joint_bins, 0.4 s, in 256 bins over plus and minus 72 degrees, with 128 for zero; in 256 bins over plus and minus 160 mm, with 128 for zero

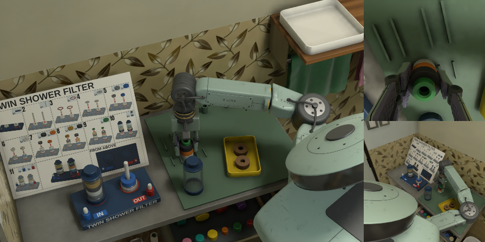R joints 60 105 -80 101 -73 96 -98, 711 -61 46, 0 0 -100, -63 -78 0, 42. Torso joints 605. Base. Camera -268 741 1443, 55 -44 -71, -66 -75 -3

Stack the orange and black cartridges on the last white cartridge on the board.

128 128 128 128 128 128 128 115 128 128 128 128
